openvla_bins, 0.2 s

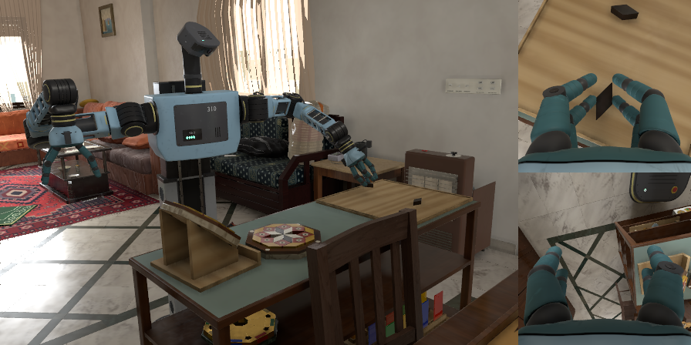R -505 6 1236, 3 97 24, 88 -14 44, 112, tips 19 -66 131, 19 66 131, -19 66 131, -19 -66 131. L 419 27 1738, 56 82 -10, -49 22 -84, 20, tips 19 18 131, 19 -18 131, -19 -19 132, -19 19 132. Base. Camera 1342, -4 -97 -24

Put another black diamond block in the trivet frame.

128 128 128 128 128 128 255 128 128 128 128 128 128 128 128 128 128 128 128 110 129 106 128 153 135 46 128 128 128 128 128 128 128 128 128 128 128 128 128 128 128
